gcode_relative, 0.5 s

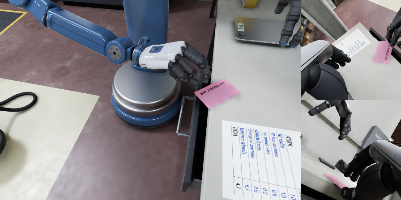R 559 373 183, 15 79 -60, 12 59 80, 25, tips 21 43 177, 34 89 178, 9 89 178, -14 57 94, -30 55 85. L 432 576 323, 0 0 -100, -100 0 0, 136, tips 21 15 175, 30 -148 177, 6 -149 178, -18 -150 173, -40 -147 146. Camera 1013 346 639, -58 -18 -79, -25 97 -4

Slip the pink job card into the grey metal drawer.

T1 G91 G1 X16.1 Y13.2 Z-23.5 A6.5 B-2.0 C0.9 S24.4
T2 G91 G1 X0.2 Y0.3 Z-0.3
